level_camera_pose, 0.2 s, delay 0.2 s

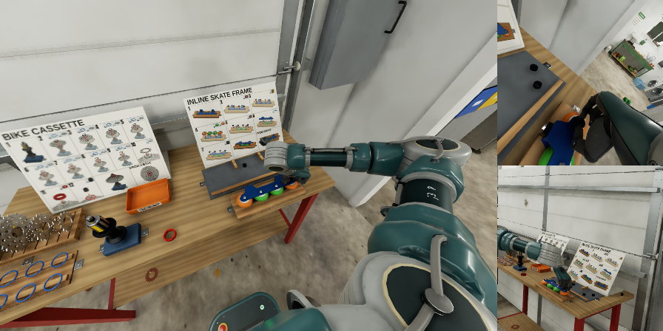R 167 525 392, 0 100 1, 90 -1 44, 7, tips 17 32 106, 18 62 108, 6 45 63, -10 42 56, -22 42 51. Base. Head -23 48. Camera 576, 0 74 67, 100 0 0
R542631348500600501590499544007t500500500i500500500m500500500r500500500l500500500 B500500500 E500500

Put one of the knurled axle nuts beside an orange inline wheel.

R542631348500600500583500555005r500500501l501499501 E501500
